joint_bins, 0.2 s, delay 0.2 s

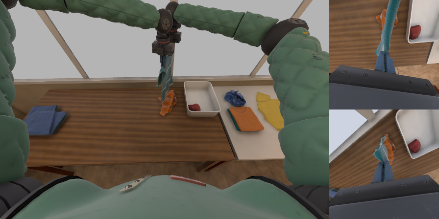R joints 95 24 -92 79 94 -90 -107, 911 -42 432, 0 1 -100, -32 -95 -1, 5. L joints 114 26 -114 103 109 -73 51, 752 8 433, 0 0 -100, -32 -95 0, 5. Torso joints 842. Base. Head 0 52. Camera 144 0 793, 61 0 -80, 0 -100 0

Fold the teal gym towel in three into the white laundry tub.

128 129 128 125 126 128 106 10 129 118 127 121 130 131 148 0 129 128 128 128 128 128
